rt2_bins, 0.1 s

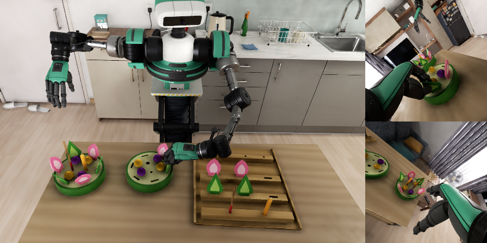R 392 -438 1092, 0 0 -100, 100 0 0, 96, tips 15 -12 123, 21 106 124, 4 106 125, -13 107 122, -28 104 102. L 569 -25 915, -10 -46 -88, 12 88 -46, 4, tips 15 -35 125, 24 -54 126, 6 -54 126, -10 -41 58, -22 -41 52. Base. Camera 1265 -19 1630, -80 4 -60, 2 100 3

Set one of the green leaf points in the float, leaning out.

0 128 128 128 128 128 128 0 128 128 128 128 128 128 128 128 128 128 128 128 128 128 128 128 128 128 128 128 128 230 128 129 128 128 125 128 128 126 128 128 128 129 128 128 129 128 128 128
